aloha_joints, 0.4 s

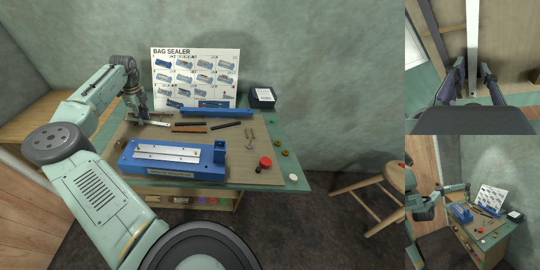R joints -57 98 90 66 -97 -93 96, 810 259 37, 0 0 -100, -97 25 0, 32. Torso joints 609. Base. Camera 236 -3 519, 69 -2 -73, -4 -100 0
[-0.996, 1.708, 1.568, 1.152, -1.692, -1.629, 1.668, 0.27, 0.609, 0.000, 0.000, 0.000]

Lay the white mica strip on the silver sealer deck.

[-0.996, 1.707, 1.568, 1.150, -1.691, -1.629, 1.669, 0.13, 0.609, 0.000, 0.000, 0.000]
